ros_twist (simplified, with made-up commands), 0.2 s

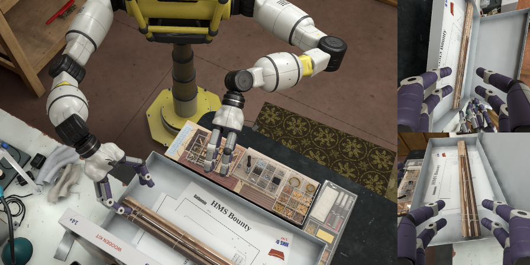R 1046 -93 325, 38 57 -73, 84 -54 2, 102, tips 29 -64 235, 29 64 235, -29 65 234, -29 -65 234. L 942 210 365, 86 -20 -47, 46 -11 88, 67, tips 29 46 234, 29 -46 234, -29 -46 235, -29 47 234. Camera 1586 178 1766, -49 -3 -87, -5 100 0

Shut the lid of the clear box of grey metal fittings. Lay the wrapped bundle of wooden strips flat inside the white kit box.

right_twist: {linear: {x: -0.092, y: 0.000, z: 0.068}, angular: {x: 0.00, y: 0.00, z: 0.00}}
right_gripper: {position: 0.103}
right_thumb: {thumb_x: 0.000, thumb_y: 0.000, thumb_z: 0.000}
right_index: {index_x: 0.000, index_y: 0.000, index_z: 0.000}
right_middle: {middle_x: 0.000, middle_y: 0.000, middle_z: 0.000}
right_ring: {ring_x: 0.000, ring_y: 0.000, ring_z: 0.000}
left_twist: {linear: {x: 0.000, y: 0.000, z: 0.000}, angular: {x: 0.00, y: 0.00, z: 0.00}}
left_gripper: {position: 0.067}
left_thumb: {thumb_x: 0.000, thumb_y: 0.000, thumb_z: 0.000}
left_index: {index_x: 0.000, index_y: 0.000, index_z: 0.000}
left_middle: {middle_x: 0.000, middle_y: 0.000, middle_z: 0.000}
left_ring: {ring_x: 0.000, ring_y: 0.000, ring_z: 0.000}
